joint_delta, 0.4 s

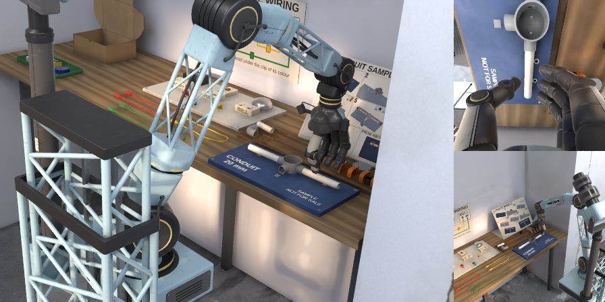R joints 24 17 22 106 -7 58 -1, 651 -61 76, 1 0 -100, 100 2 1, 31, tips 0 -28 176, 30 26 178, 0 26 178, -30 26 178. Torso joints 297. Base. Camera -760 -1022 896, 66 62 -43, 71 -71 5

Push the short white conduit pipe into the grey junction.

R500501500500500501500527t500480505i500529504m500520505r500527505 B500500500
